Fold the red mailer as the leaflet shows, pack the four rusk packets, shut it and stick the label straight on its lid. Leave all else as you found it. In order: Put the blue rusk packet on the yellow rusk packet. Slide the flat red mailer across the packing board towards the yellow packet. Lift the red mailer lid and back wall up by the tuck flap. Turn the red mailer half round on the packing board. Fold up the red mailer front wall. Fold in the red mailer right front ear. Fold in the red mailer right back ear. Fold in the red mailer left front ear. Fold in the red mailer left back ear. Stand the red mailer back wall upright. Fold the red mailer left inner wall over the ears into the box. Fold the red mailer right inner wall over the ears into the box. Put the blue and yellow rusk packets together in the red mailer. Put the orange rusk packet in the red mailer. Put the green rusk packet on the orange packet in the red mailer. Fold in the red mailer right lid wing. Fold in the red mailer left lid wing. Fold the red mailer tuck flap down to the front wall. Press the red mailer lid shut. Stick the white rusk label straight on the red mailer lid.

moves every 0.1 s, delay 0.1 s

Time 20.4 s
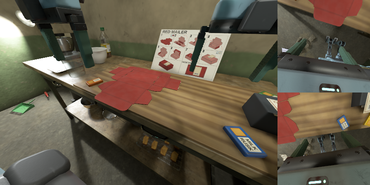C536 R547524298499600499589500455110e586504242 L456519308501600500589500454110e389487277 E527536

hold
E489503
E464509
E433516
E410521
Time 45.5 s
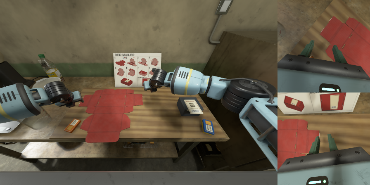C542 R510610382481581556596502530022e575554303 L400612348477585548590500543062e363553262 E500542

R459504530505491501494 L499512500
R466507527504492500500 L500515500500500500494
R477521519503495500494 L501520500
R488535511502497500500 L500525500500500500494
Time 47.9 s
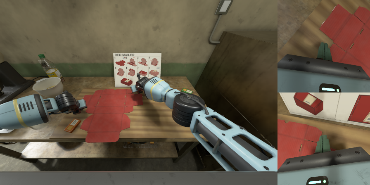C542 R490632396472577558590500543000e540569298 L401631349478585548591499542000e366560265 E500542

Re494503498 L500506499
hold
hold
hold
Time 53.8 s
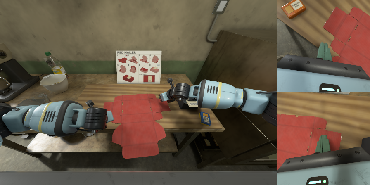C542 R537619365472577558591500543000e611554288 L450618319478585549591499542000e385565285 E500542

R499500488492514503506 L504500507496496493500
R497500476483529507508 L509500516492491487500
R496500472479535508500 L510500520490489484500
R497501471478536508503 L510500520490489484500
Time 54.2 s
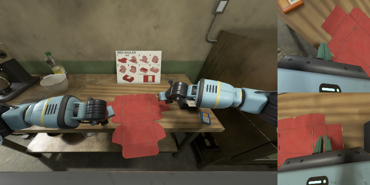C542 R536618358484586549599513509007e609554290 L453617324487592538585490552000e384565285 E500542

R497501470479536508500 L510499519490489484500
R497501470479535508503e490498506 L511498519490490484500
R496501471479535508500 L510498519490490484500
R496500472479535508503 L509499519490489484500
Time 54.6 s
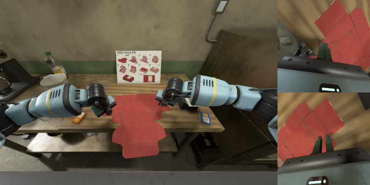C542 R535618345493596526587519454013e605554292 L457617333505597523572481566000e385565285 E500542

R497502471478535508500 L510500519490489484500
R497501472479535508503 L510498520491489484500
R497501471479535508500 L511497519491489484500
R497501471479535509503 L510497519490489484500
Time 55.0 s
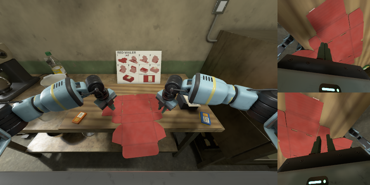C542 R534619333488599499550506413019e605557292 L462616341525596511555477580000e388568286 E500542

R497501471479535509500 L510497519490490484500
R497501471479535508503e515507489 L510497519491490484500
R496501471479534508500 L510497519491489484500
R496501472479534508504 L510496520491489484500
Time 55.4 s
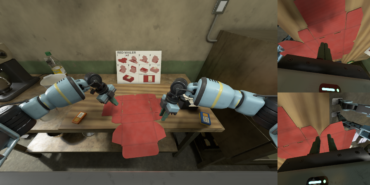C542 R532619320470593480501479402025e611561287 L466614349547588502536479591000e391571288 E500542

R497501471479535508500 L511496519490489484500
R497501471479535508503 L511496519490489484500
R497501471479535509500 L510496519491489484500
R497501471480535509503 L510496519491489484500
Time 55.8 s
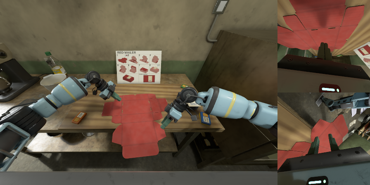C542 R531619308447581474459449425032e621566276 L470613358566575499517486598000e397575290 E500542

R497501471479535508500e526503468 L510496519490489484500
R496502471479535508503e524500467 L510497519491490485500
R496503472479535509500 L507507514493493489500
R497506474481532508500 L504516508496495493500
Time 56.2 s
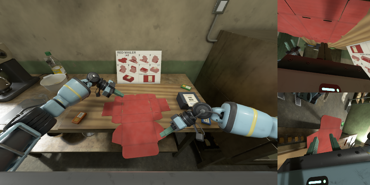C542 R529620296427567485439426472038e632567262 L474612365581559500502498600000e404579292 E500542

R499521482487521505500 L502526503
R499533492494510503500 L501528501
R499529498 L500520501
R500517499 L499509501
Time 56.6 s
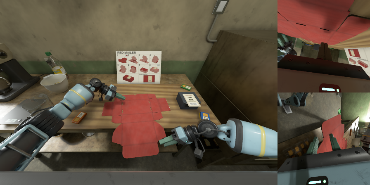C542 R529631291421561492439421495038e634571256 L475623366582557501499500600000e408583291 E500542

R500507499
R500503499 L500501499
hold
hold
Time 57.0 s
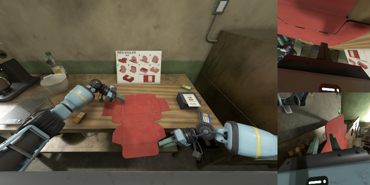C542 R529633291421561492439421494038e633572256 L475623366582557501499499600000e408583291 E500542

hold
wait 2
R500500501 L500499500
R500499501 L499498501
hold
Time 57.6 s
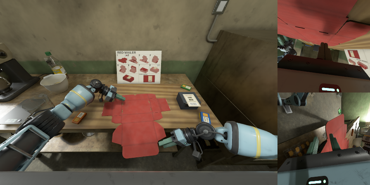C542 R529633291421561492439421494038e633572256 L475623366582557501499499600000e408583291 E500542

hold
hold
R486501499 L501511500
R473502499 L501521501
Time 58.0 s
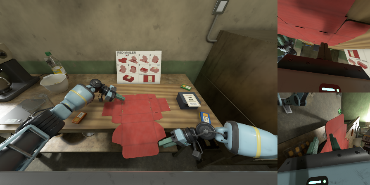C542 R527633291421561492439421494038e632572258 L474624367582557501500499600000e409583292 E500542

R469503498 L500522501
R476502499500501500500e487505518 L499514501
R486501498 L500511500
R495498499499501500500 L500513499
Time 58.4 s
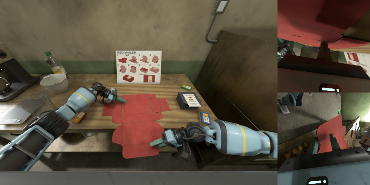C542 R516633290421561493439421495038e627575265 L475630367583556501500499600000e413585292 E500542

R499487501497505497500 L499514499499500501500
R499474503495510494503
R498468505494514493500
R497469507494515492500
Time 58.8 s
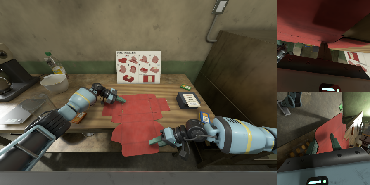C542 R516625291425566499434425508041e628570267 L475630368584555501500499600000e414585293 E500542

R497469508494515492500
R496470510493515492503
R496471512493515492500
R495471514493515492500e488484521
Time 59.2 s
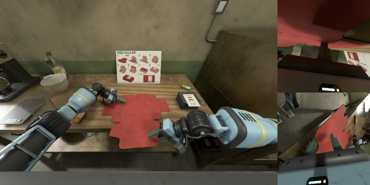C542 R515612294435575507429436529044e626566272 L475630367584555501500499600000e413585293 E500542

R495471517493515492500e485481523
R495472519493515492500e482481524
R494473521493516492500e480481524
R494475522493516492500e478480524
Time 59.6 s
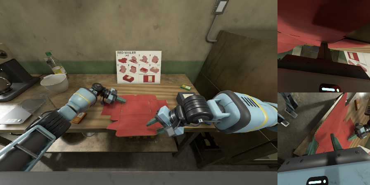C542 R513601301447584513431448551044e618558282 L475630368584555501500499600000e413585293 E500542

R494475525493515492500
R494476527493515492500
R493476531493515492500
R493478534493515492500
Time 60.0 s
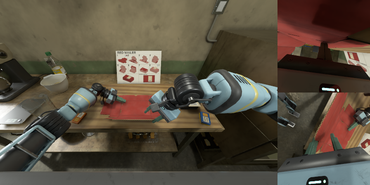C542 R511590311460591514440462570044e608549291 L475630367584555501500499600000e413585293 E500542

R492480536494515492500
R491482537494515492500
R491484539493515492500
R492487540493516492500
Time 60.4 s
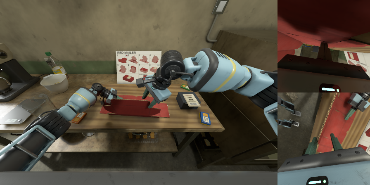C542 R508582326475596512453477585044e595541298 L475629367584555501500499600000e413585293 E500542

R492490540494516492500
R491493540494515492500
R491497540494515492500
R491500539494515492500
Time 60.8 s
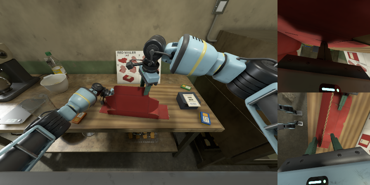C542 R504579342489599506472491595044e578536303 L475630367584555501500498600000e413585293 E500542

R492501537495513493500
R492503536496511494500
R494505533497508496500
R496506527499505497500
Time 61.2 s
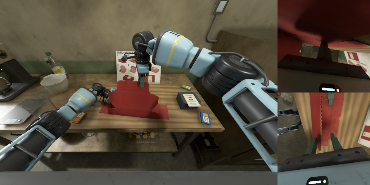C542 R501579356498600500487500599044e557535304 L475630367584555501500498600000e413585293 E500542

R498507523
R498507522501501499500
R497506522500501500500
R497504516500501500500
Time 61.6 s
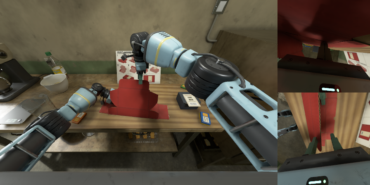C542 R500582365499600499490501599044e543536302 L475630367584555501500498600000e413585293 E500542

R499503508500501500496
R501501498
R502499489
R503498484500500500495
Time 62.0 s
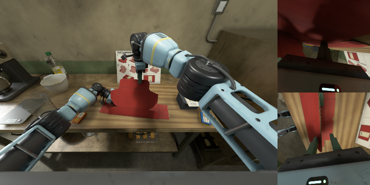C542 R500582364500600499491501600040e545536303 L475629367584555501500498600000e413585293 E500542

R502498479500500500500
R502498475500500500493
R502497473
R503497472499500500489
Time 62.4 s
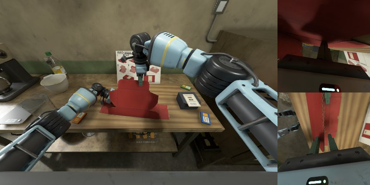C542 R501581353500600500490500600028e560535304 L475629367584555501500498600000e413585293 E500542

R503497472
R503497472499500500483
R503498472e520495498
R504500473
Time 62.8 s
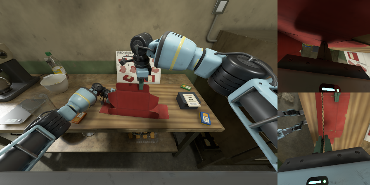C542 R502579341500600500491500600006e569534304 L475630368584555501500498600000e414585293 E500542

R504503482
R503504493
hold
hold
